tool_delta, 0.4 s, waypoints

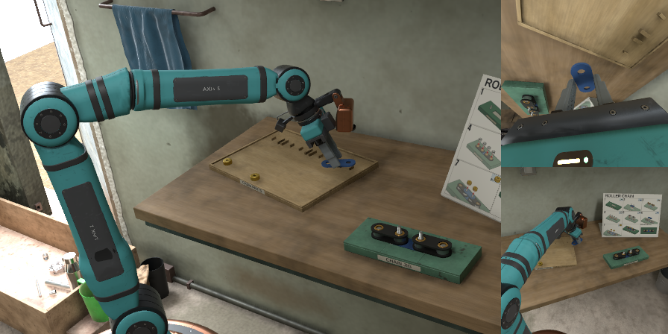R 88 848 1603, 40 91 -8, 19 0 98, 33. Camera 1809, -7 46 88, 99 14 0

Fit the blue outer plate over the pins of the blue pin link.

R406351539513500528467
